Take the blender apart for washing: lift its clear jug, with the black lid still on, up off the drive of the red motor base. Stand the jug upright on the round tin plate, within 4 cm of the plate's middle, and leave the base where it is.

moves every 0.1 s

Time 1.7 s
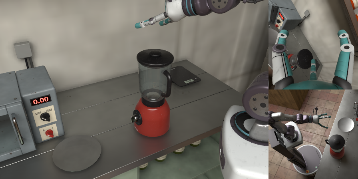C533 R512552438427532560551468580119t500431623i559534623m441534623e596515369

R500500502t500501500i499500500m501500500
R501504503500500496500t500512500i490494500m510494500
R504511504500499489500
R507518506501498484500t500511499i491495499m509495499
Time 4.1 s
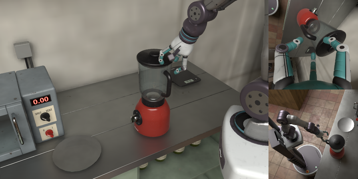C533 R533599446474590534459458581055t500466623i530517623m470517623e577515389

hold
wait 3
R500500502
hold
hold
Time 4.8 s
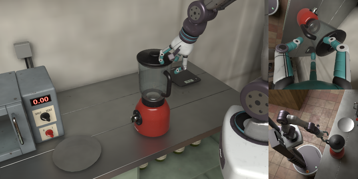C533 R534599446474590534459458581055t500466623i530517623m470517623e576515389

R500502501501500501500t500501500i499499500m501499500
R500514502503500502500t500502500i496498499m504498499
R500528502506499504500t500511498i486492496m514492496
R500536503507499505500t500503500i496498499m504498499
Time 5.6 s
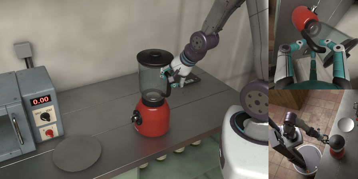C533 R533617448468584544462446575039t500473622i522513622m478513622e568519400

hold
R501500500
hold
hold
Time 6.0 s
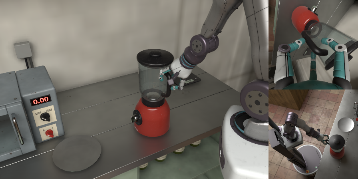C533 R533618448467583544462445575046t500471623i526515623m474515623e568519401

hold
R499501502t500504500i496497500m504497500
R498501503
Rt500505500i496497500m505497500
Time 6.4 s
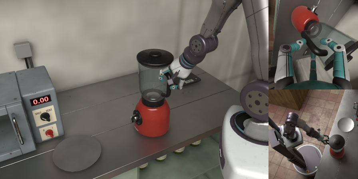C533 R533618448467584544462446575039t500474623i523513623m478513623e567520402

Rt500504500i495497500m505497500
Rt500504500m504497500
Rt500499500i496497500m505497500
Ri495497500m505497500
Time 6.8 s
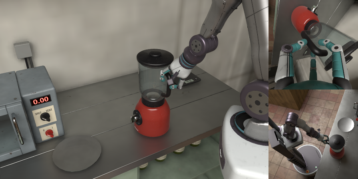C533 R533618448467584544462446575031t500475623i518510623m483510623e567520402

Rm505497500
Ri495497500m505497500
Ri495497500m505497500
Ri495497500m505497500
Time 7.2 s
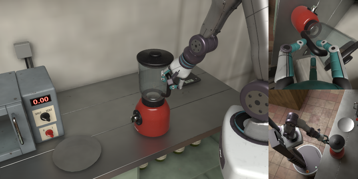C533 R533618448467584544462446575024t500474623i513508623m488507623e567520402

Ri495497500m505497500
Ri495497500m505497500
Ri495497500m505497500
Rt500501500i498499499m503498499
Rt500511496i487493491m513492490
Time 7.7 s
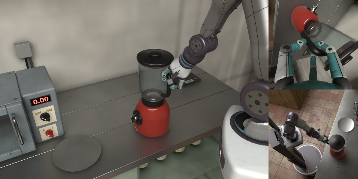C533 R533618448467584544462446575017t500474623i509505624m492505625e567520402

Rt500520491i477487481m523487480
Rt500525488i472484474m528484473
Ri473485476m527484475
R501499500t500523489
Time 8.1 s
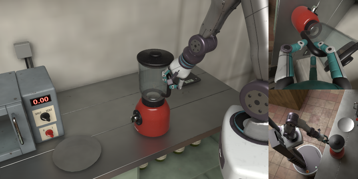C533 R533619448468584544462446575012t500477622i506504622m494504623e567520402

hold
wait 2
R502498500
hold
hold
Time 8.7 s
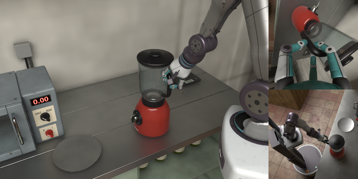C533 R533619448468584544462446575012t500477622i506504622m494504623e567520402

hold
R500494501502500501500
R499490502503500502500
R498485503504499503500
R497481503505499503500
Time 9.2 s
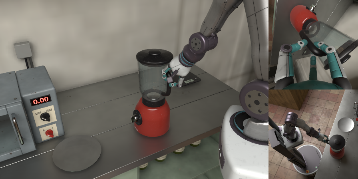C533 R532617449467583545462445574013t500477622i507504623m493504623e568519400

R495478503505498503500
R493477503505497503500
R492479502505497503500i473485474m528484473
R493482501504497503500
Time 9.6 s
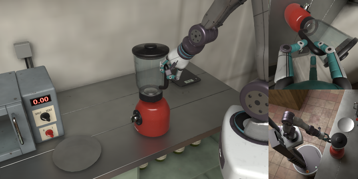C533 R529608450464580547461441570014t500477621i507504624m493504624e571517395

R496486500
hold
hold
hold
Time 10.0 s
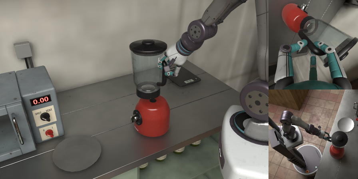C533 R527605450462579548460440569014t500477621i507504624m493504624e573516394

R502498501503500502500
R500497501
R490497499504497502500
R478498497504493502500
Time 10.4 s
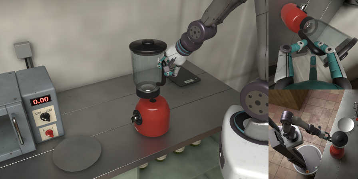C533 R526605450461579548460439568014t500477621i507504624m493504624e572516394

R465501495504490502500
R457505492504488502500
R452510488504487503500
R451514484504487503500
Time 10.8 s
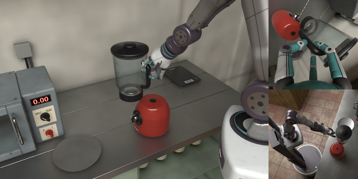C533 R510608448453577543451437560014t500477621i507504624m493504624e563520398

R453518481503487502500
R456521479503488502500
R459525478503489502500
R460527476502489503500
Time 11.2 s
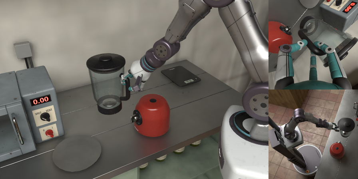C533 R491618441446576536442435550014t500476621i507504623m493504624e550527402

R463529475502490502500i472485474m529484472
R465530474502490502500t500522490i472485474
R467532474502491502500i472486473
R470533474502491503500i472486474
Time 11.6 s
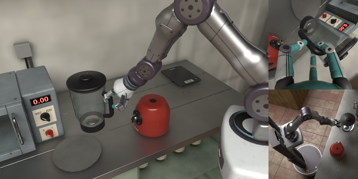C533 R476631431442576528436435541014t500476621i507504623m493504624e535538402

R474531476502493503500i472486474
R478528478502494502500i472486474
R483522482502495502500t500522491i472486474
R488516486502496502500i472486474
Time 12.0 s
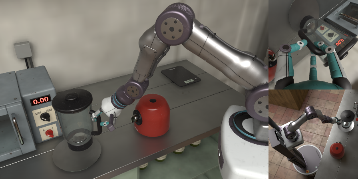C533 R466644422439576523432435534014t500476621i507504624m493504624e525549401

R495508492i472486473
Ri472486474
Ri472486473
Ri472486474
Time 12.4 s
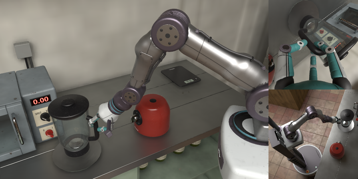C533 R464647420438576522432435533014t500476621i507504623m493504624e524552400

R502497501501501503500i472486474
Ri472486473
R501497501i472486473
R502501501502500503500i472486473
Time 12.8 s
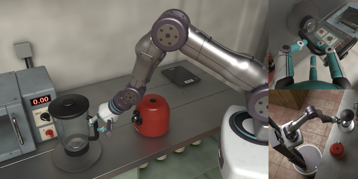C533 R464647420438576522432435534014t500476621i507504623m493504624e524552400

R503507500502499504500i472486473
R503511499502499504500i472486473
R502510499i472486473
R502505500501500503500t500522492i472486473m529484471
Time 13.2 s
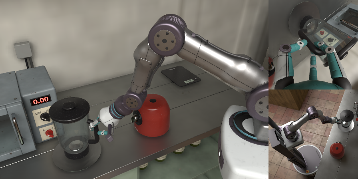C533 R464651419437574522433433532014t500476621i507504623m493504624e522555400

R502500501i472486473
Ri472486473
Ri472486473
Ri472486473
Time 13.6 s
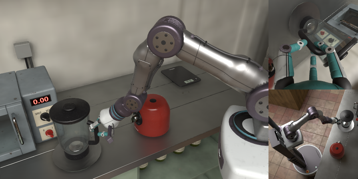C533 R464652419437574522433433532014t500476621i507504623m493504624e521556400

Ri472486473
R502498501i472486473
R502499501500500501500t500511497i484492489m517491488
Rt500499500i499500500m501500500
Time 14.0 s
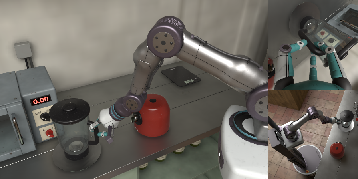C533 R464652419437575522433434533014t500476621i507504624m493504624e521556400

Rt500498500i502501500m498501500
Rt500496500i503502499m497502499
Rt500489501i513508498m487508498
Rt500476501i528516497m472516497
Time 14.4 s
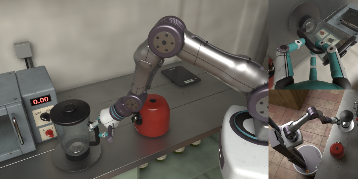C533 R464652419436574522433433532026t500469622i512507623m488507624e521556400

R501500501500500500500t500475500i527515497m475514498
Rt500488501i516509500m485509500
R502500501t500503500i504502500m495503500
Rt500511501m500500501
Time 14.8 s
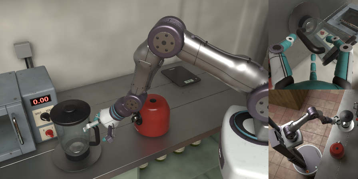C533 R464652419436574522433433532074t500449623i535520622m466520623e521556400

Rt500511500i498499501
hold
hold
hold
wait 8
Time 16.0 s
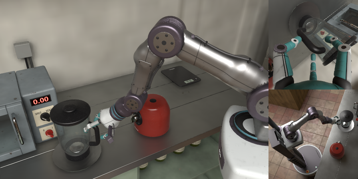C533 R464652419436574522433433532064t500461623i534519623m466519623e521556400

R503497500
R505493499
R509487498500500499500
R513480497499500498500
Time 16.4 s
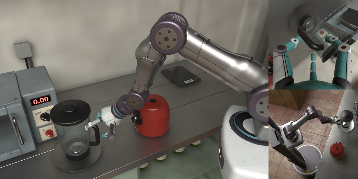C533 R466649419437575522433434532064t500461623i534519623m466519623e522554400

R517474496498500495500
R519468496497500491500
R518466496496500488500
R517467496496500487500
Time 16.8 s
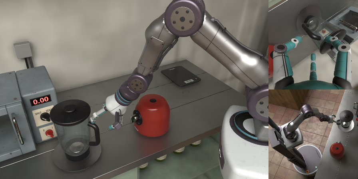C533 R472638417445581519426442534064t500461623i534519623m466519623e530541397

R515471496496500488500
R513474497496500489500
R509481499497500491500
hold
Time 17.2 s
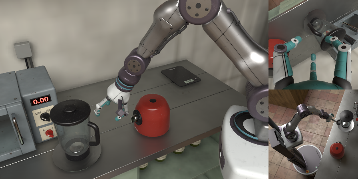C533 R478628415458590514418456537064t500461623i534519623m466519623e537533395

R502498501
hold
hold
R501499501
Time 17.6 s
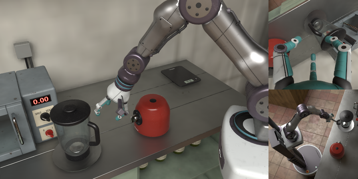C533 R478628415459590514418456537064t500461623i534519623m466519623e538533395

hold
hold
hold
hold
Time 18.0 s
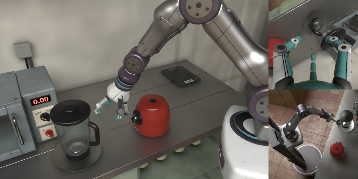C533 R478628415459590514418456537064t500461623i534519623m466519623e538533395

done
